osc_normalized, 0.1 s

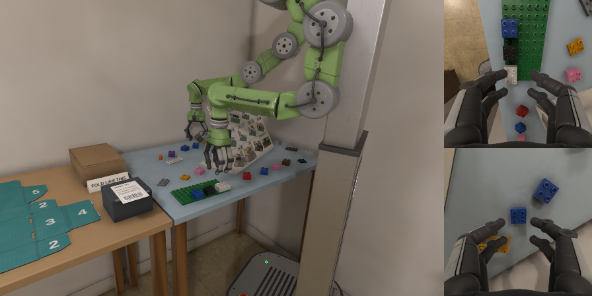R 602 -137 51, 0 0 -100, 85 53 0, 41, tips 19 -29 146, 18 29 147, -18 29 147, -18 -29 147. L 254 196 87, 0 0 -100, 91 -41 0, 36, tips 19 26 147, 18 -26 146, -18 -26 146, -18 26 147. Base. Camera -203 920 467, 49 -80 -34, -85 -53 3

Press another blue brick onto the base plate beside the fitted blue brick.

[0.000, 0.003, -0.040, 0.000, 0.000, 0.000, 0.35, 0.000, 0.000, 0.000, 0.000, 0.000, 0.000, 0.000, 0.000, 0.000, 0.000, 0.000, 0.000, 0.000, 0.000, 0.000, 0.000, 0.000, 0.000, 0.43, 0.000, 0.000, 0.000, 0.000, 0.000, 0.000, 0.000, 0.000, 0.000, 0.000, 0.000, 0.000, 0.000, 0.000, 0.000]
